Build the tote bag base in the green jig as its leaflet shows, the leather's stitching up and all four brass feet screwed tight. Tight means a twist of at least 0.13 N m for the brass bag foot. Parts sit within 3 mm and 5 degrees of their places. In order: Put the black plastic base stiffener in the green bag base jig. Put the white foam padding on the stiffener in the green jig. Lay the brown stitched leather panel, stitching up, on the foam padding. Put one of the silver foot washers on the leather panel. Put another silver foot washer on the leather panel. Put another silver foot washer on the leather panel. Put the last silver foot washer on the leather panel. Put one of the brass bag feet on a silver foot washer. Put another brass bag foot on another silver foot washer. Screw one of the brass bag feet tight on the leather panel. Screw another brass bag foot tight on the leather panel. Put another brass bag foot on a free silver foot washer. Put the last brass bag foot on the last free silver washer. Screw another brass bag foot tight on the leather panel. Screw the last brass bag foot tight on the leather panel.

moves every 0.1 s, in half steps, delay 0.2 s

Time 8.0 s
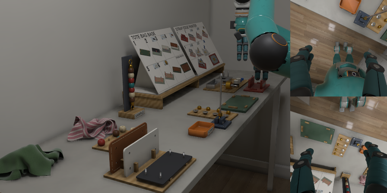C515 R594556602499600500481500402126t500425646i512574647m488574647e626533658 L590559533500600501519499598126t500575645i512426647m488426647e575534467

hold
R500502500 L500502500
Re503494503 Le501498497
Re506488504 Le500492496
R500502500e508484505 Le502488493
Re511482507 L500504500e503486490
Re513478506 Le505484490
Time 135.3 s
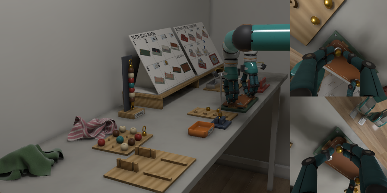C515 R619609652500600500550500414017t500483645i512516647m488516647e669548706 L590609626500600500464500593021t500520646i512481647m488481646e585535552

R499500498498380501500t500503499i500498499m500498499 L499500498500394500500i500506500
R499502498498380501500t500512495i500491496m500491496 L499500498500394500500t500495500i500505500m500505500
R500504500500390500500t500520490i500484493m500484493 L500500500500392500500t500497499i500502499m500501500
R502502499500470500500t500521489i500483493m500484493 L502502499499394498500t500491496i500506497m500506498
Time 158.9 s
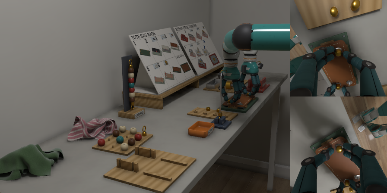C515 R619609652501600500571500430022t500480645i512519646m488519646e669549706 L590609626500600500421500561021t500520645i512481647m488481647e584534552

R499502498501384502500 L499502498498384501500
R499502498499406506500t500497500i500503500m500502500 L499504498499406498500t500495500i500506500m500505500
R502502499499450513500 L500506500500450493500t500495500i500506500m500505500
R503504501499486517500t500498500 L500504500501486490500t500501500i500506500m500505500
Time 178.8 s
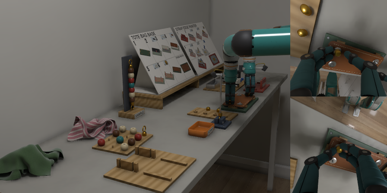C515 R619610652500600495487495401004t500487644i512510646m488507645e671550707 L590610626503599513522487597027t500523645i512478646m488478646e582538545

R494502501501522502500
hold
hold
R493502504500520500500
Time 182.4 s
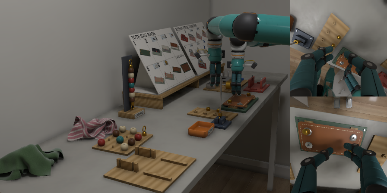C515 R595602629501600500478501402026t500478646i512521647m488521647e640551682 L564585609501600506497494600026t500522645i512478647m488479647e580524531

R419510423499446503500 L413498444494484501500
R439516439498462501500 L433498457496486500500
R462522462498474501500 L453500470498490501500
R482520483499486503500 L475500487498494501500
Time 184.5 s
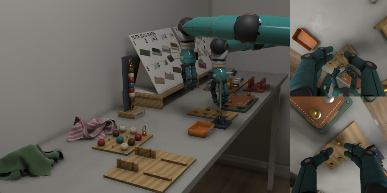C515 R573607609500600500532500405026t500478646i512521647m488521647e627551660 L539585593500600500480500598026t500522645i512478647m488479647e580525529

R501526502
R502524499
hold
R500504500
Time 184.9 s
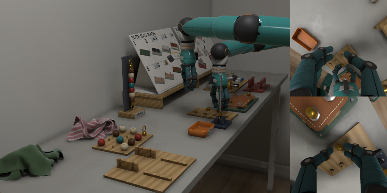C515 R574613609500600500532500405026t500478646i512521647m488521647e628553660 L539585593500600500480500598026t500522645i512478647m488479647e580525529

Rt500504500i500496500m500496500
Rt500505500i500495500m500495500
Rt500505500i500495500m500495500
Rt500505500i500495500m500495500
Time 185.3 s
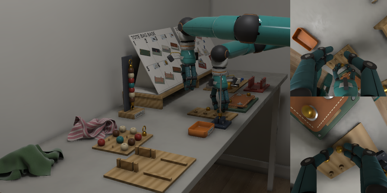C515 R574614609500600500532500405022t500480646i512519647m488519647e628553660 L539585593500600500480500598026t500522645i512478647m488479647e580525529

Rt500505500i500495500m500495500
Rt500505500i500495500m500495500
Rt500505500i500495500m500495500
Rt500502499i500499499m500498499
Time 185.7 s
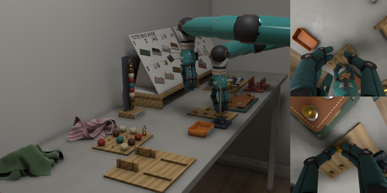C515 R574614609500600500532500405011t500485646i512514647m488514647e628553660 L539585593500600500480500598026t500522645i512478647m488479647e580525529

Rt500505497i500497498m500497498
Rt500506497i500496498m500496498
Rt500507498
Rt500506498
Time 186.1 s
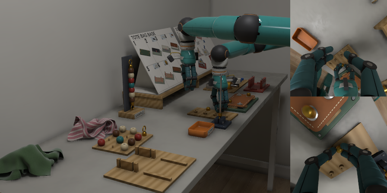C515 R574614609500600500532500405009t500486645i512512646m488512647e628553660 L539585593501600500480500598026t500522645i512478647m488479647e580525529

Ri500495499
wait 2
R500488500
R501474502500498500500 L501500502
R504460507500490500500 L511500510
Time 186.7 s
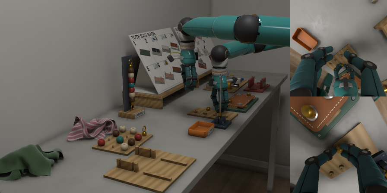C515 R574614609500600500532500405008t500487645i512512647m488512647e628553660 L539585593500600500480500598026t500522645i512478647m488479647e580525529

R512456516500478500500 L526500524500498500500
R531460542498462501500 L550502546500496500500
R551468567498446501500 L571506564500494500500
R566482586500424500500 L582524574500490500500
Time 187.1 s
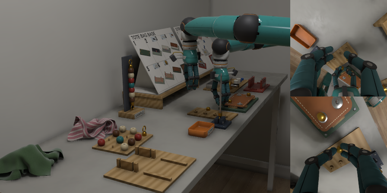C515 R577605613500600500547500412008t500487645i512512647m488512647e629549667 L545585598500600500478500598026t500522645i512478647m488479647e580525531

R572494592500406500500 L577546570500488500500
R575504597500402500500e575486597 L557574549500490500500e505528539
R577506601500406500500 L533588531500492500500
R576506599500412500500 L517572515500494500500
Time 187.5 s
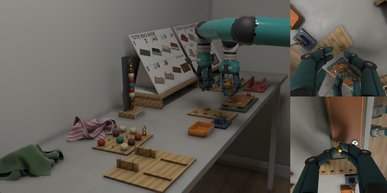C515 R593603633499600500591501458008t500487645i512512647m488512647e643546688 L561595612500600500471500596026t500522645i512478647m488479647e581528540

R568506587500422500500 L510548508
R550502565502442499500 L504520502
R532502539501462497500 L500506500
R514502519
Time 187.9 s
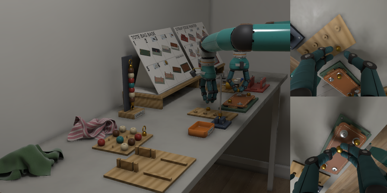C515 R608604652499600500599501513008t500487645i512512647m488512647e662543703 L563606615500600499468500595026t500522645i512478647m488479647e581534543

R504502507500494500500
R500500500
hold
hold
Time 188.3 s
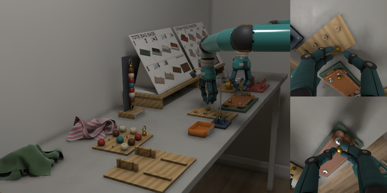C515 R610604654499600500598501522008t500487645i512512647m488512647e664542704 L563606614500600500469500595026t500522645i512478647m488479647e581534543

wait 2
L503514501
L506526501
L506532501
L503530501
